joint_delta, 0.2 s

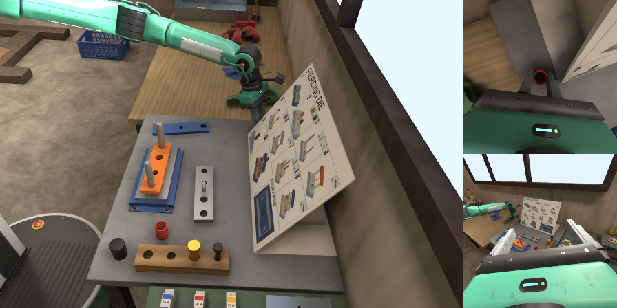R joints -14 61 41 142 -89 45 -7, 451 -311 412, 77 62 -15, 63 -77 11, 110. L joints 67 30 -68 49 -108 65 -11, 824 327 30, 30 -14 -95, -43 -91 0, 28. Torso joints 692. Camera 785 -515 671, -4 72 -69, 99 11 5

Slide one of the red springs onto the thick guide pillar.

R500499501500500500500500 L508508500518500512511473
